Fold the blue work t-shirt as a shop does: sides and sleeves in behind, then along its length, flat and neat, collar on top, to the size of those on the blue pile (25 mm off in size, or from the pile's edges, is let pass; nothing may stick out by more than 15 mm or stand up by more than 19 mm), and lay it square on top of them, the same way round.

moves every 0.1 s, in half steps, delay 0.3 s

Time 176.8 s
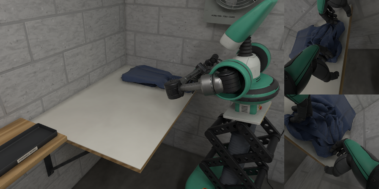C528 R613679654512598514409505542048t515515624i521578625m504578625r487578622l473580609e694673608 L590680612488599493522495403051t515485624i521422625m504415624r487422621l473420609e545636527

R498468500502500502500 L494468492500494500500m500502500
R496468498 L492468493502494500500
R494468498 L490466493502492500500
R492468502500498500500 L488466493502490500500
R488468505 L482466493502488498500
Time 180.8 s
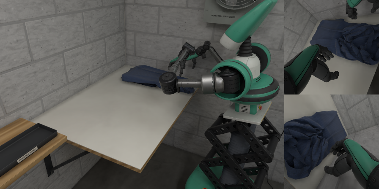C528 R593657660503596528401498516048t515515624i521578625m504578625r487578622l473580609e676664627 L564648609499600491547493412047t516484624i521422625m504422625r487422621l473420609e537625519

R523530491508482500500 L525512513498512494500
R521526491508482500500 L523512511496512494500
R516520493506486498500 L519510509498510496500
R510514495504492498500 L512506505500506498500
R504506498502496500500
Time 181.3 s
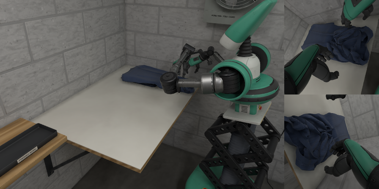C528 R599665658499593537400499498048t515515624i521578625m504578625r487578622l473580609e689667621 L571651612503599488535488407047t516484624i521422625m504422625r487422621l473420609e539626523

hold
L500500500
hold
R500502500
R500508500
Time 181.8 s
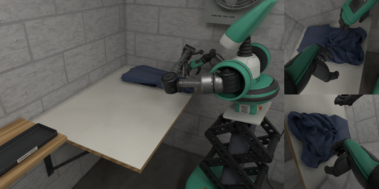C528 R602668657496591541400500491048t515515624i521578625m504578625r487578622l473580609e693667619 L573653614504599487530486405047t516484624i521422625m504422625r487422621l473420609e540627525

R500518500
R498528500
R498532500
R498534500
R498534500
R498528500
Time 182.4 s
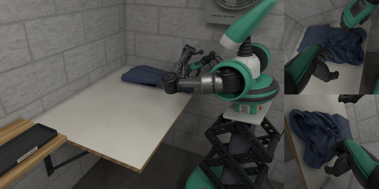C528 R601673658497591540400500491048t515515624i521578625m504578625r487578622l473580609e694668617 L573653614504599487530486405047t516484624i521422625m504422625r487422621l473420609e540627525

R500522498
R500512498
R500504500
hold
hold
